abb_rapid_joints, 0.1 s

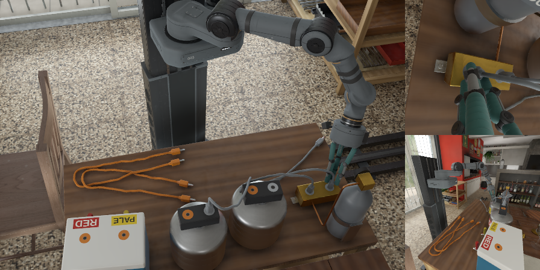R joints -32 -11 77 67 -60 51 17, 634 291 77, 38 -34 -86, 65 -56 51, 21. Torso joints 871. Base. Camera 1185 -430 1265, -58 25 -77, 39 92 1
MoveAbsJ [-32.1,-10.8,77.3,66.7,-60.3,51.0,17.2], vmax, fine, tool0;
g_MoveTo 20.9;
Set_torso [871.1];
Set_base [0.0,0.0,0.0];

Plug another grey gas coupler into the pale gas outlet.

MoveAbsJ [-32.0,-10.2,79.3,64.8,-59.5,50.4,16.2], vmax, fine, tool0;
g_MoveTo 0.0;
Set_torso [870.2];
